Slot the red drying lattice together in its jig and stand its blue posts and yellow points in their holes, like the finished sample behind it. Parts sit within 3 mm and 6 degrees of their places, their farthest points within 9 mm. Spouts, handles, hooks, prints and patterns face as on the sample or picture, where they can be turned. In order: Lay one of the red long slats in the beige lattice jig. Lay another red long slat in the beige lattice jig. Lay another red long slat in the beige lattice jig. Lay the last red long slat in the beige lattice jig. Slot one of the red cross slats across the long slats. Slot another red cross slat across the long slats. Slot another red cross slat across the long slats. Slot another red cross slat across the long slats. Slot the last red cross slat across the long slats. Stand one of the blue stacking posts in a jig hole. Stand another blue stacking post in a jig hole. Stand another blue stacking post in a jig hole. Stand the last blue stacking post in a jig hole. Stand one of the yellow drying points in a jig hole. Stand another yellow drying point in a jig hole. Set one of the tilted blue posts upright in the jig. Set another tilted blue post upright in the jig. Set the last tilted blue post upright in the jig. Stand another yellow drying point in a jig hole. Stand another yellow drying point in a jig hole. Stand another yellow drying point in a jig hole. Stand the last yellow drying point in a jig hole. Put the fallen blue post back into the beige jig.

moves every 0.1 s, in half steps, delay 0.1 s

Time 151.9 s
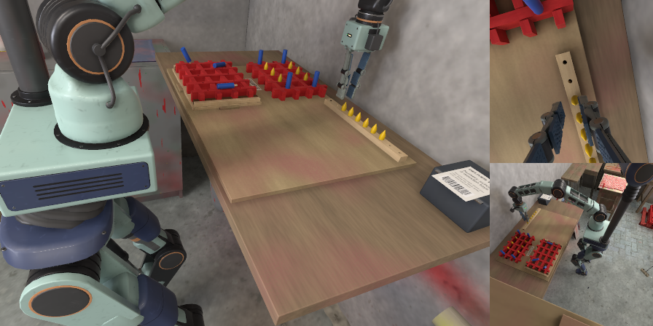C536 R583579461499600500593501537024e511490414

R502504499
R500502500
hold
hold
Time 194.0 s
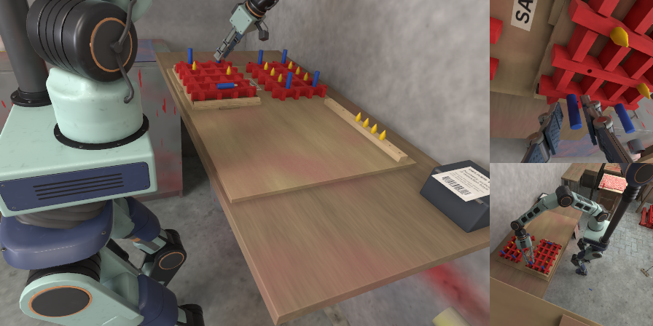C536 R489579519451582529449500414030e482481432

R516478491
R513462490
R508444492499498498500
R503444486494494492500
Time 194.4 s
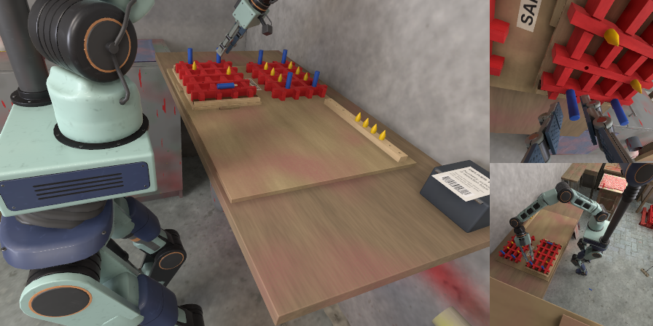C536 R491573518451582529449500414030e487479427

R499460472490486482500
R499480463487482475500
R500496461485480471500
R499506459485480471500
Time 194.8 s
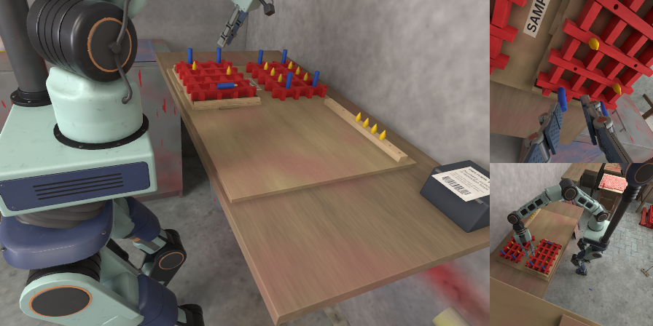C536 R491565511461590519458501409030e481473425

R501508458487480471500
R501508458489480470500
R500508461491480469500
R499510459491480469500
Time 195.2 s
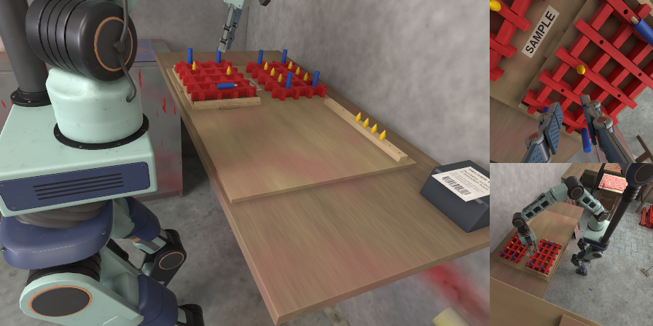C536 R491567502480598506473501404030e472467424

R499508459493480468500
R502508460493480468500
R500508461494480467500
R500508461495482469500
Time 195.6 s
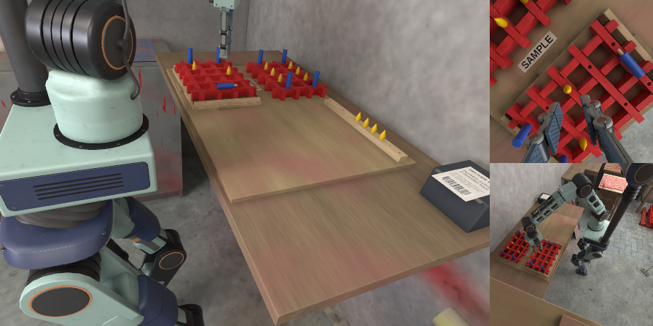C536 R492569493504600500488500401030e462461420

R500506461497482469500
R501508462499480468500
R500508461499480468500
R500506461500482470500
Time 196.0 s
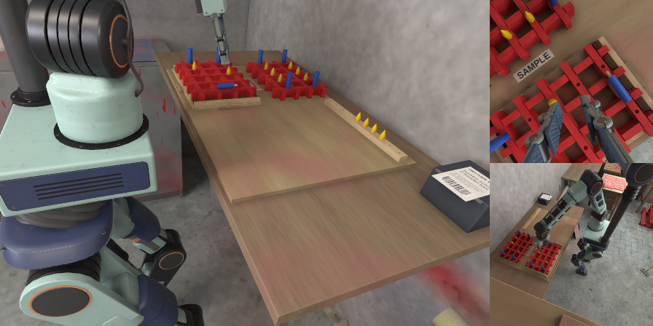C536 R492571485528596501503501400030e453456414

R500508461502482469500
R500508461503480466500
R499506463503480468500
R501506462506480469500
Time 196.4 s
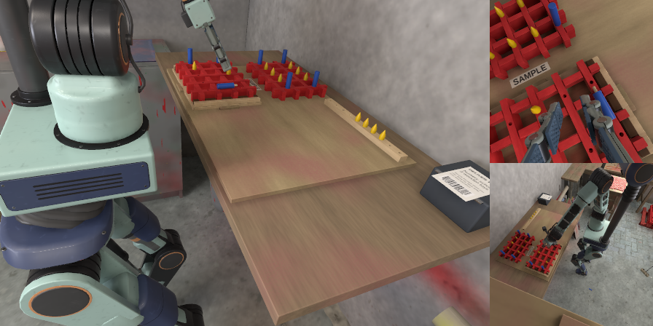C536 R492573476549587509517500401030e443452408

R501508462506482469500
R497506464507482471500
R498504470508484474500e447506493
R501504478506488480500e449510498
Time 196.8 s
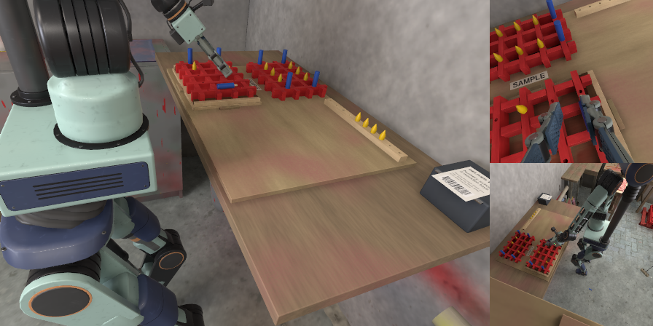C536 R492574468564574521531500405030e433451404

R500504485503492488500e466510502
R500504491501496493500
R501504497
R500504500
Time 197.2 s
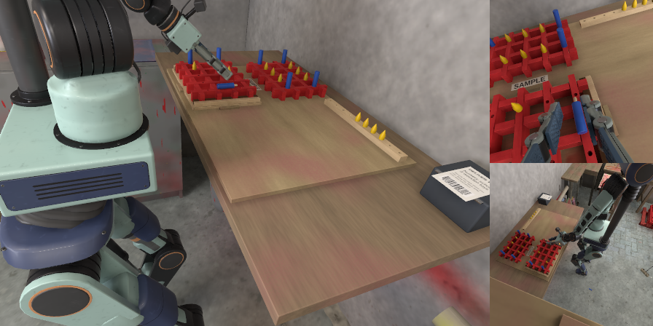C536 R492575464569567526536500407030e425453404

hold
hold
R498512495502500499500
R496524491
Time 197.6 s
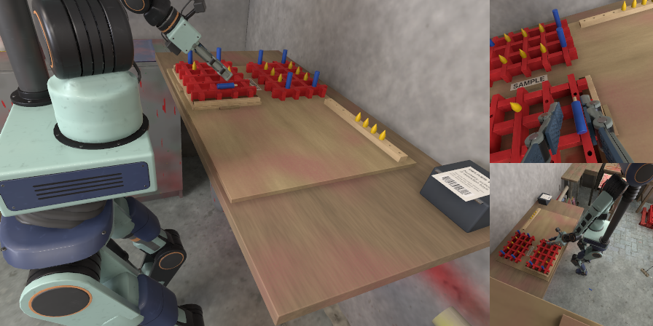C536 R492576465569567526536500407030e425454405

R497528493
R499524498
R502520499
R500516500
